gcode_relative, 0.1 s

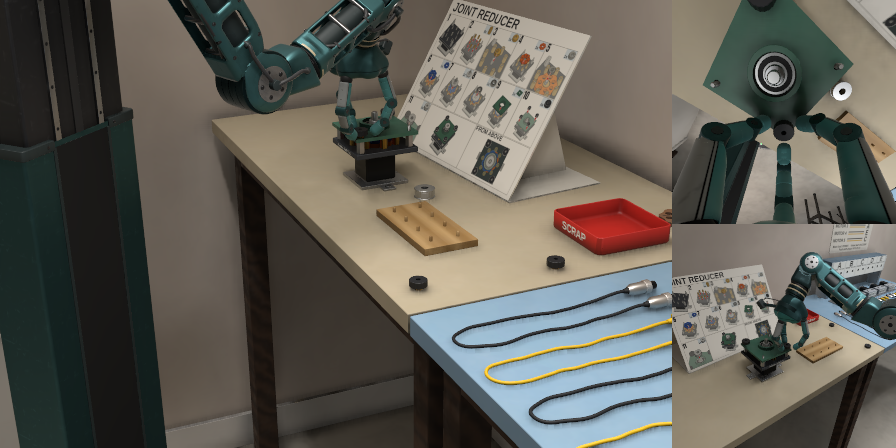R 163 425 966, 0 0 -100, 84 -54 0, 35, tips 0 -26 152, 22 12 152, -22 13 153. Base. Camera 952 -1066 1477, -46 81 -38, 88 48 -3

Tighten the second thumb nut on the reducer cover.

G91 G1 X0.0 Y0.0 Z0.0 A0.0 B0.0 C0.0 S35.5
